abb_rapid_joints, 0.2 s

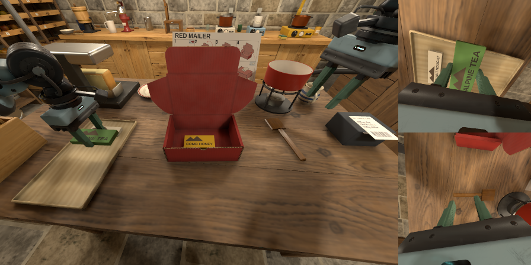R joints 149 54 -92 92 -68 103 -68, 518 -306 211, -1 14 -99, 94 35 4, 44. L joints 138 59 -97 105 -81 94 -48, 504 326 83, -1 0 -100, -100 6 1, 54. Torso joints 307. Base. Head 0 46. Camera 225 0 389, 69 0 -72, 0 -100 0
T_ROB_R: MoveAbsJ [148.6,53.7,-91.5,92.2,-67.5,102.9,-67.9], vmax, fine, tool0;
T_ROB_R: g_MoveTo 43.9;
T_ROB_L: MoveAbsJ [138.0,59.4,-96.6,105.2,-81.4,94.2,-48.0], vmax, fine, tool0;
T_ROB_L: g_MoveTo 53.6;
Set_torso [307.4];
Set_base [0.0,0.0,0.0];
Set_head [0.1,46.1];

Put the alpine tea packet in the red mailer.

T_ROB_L: MoveAbsJ [138.1,51.4,-94.5,104.0,-79.4,94.9,-38.9], vmax, fine, tool0;
T_ROB_L: g_MoveTo 36.3;
Set_head [0.2,46.2];
